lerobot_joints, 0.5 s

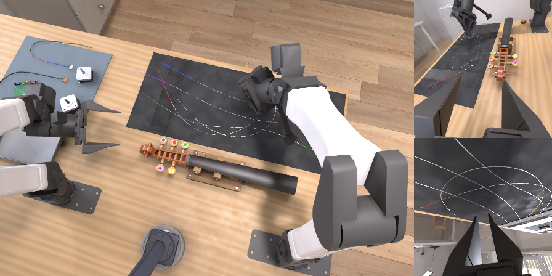R joints 20 8 116 25 72 -29, 411 -136 47, 35 46 -81, -81 58 -2, 20. L joints -21 -16 158 42 20 62, 233 181 105, 31 -88 -35, -91 -18 -37, 75. Camera 45 -99 758, 32 9 -94, 25 -97 0
{"right_j1.pos": 20.2, "right_j2.pos": 8.2, "right_j3.pos": 116.2, "right_j4.pos": 24.6, "right_j5.pos": 71.7, "right_j6.pos": -29.3, "right_grip.pos": 27, "left_j1.pos": -21.0, "left_j2.pos": -15.9, "left_j3.pos": 158.0, "left_j4.pos": 41.9, "left_j5.pos": 20.2, "left_j6.pos": 62.3, "left_grip.pos": 100}

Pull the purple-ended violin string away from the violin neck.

{"right_j1.pos": 18.5, "right_j2.pos": 9.4, "right_j3.pos": 113.4, "right_j4.pos": 23.0, "right_j5.pos": 88.4, "right_j6.pos": -0.7, "right_grip.pos": 27, "left_j1.pos": -21.0, "left_j2.pos": -15.9, "left_j3.pos": 158.0, "left_j4.pos": 41.9, "left_j5.pos": 20.2, "left_j6.pos": 62.3, "left_grip.pos": 100}
